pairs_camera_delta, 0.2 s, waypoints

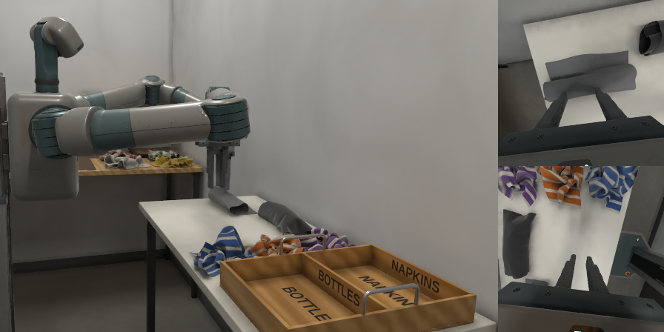R -99 55 1458, -4 99 16, -92 3 -39, 26. L -102 73 1836, -3 99 16, 38 16 -91, 70. Base. Camera 445, 4 -99 -16

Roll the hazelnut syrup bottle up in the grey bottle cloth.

R: position x=+0 y=+0 z=+0 | L: position x=-2 y=+5 z=+0 rotation rx=-0.1 ry=+0.0 rz=+0.2 | base forward=+0 left=+0 turn_left=+0.0
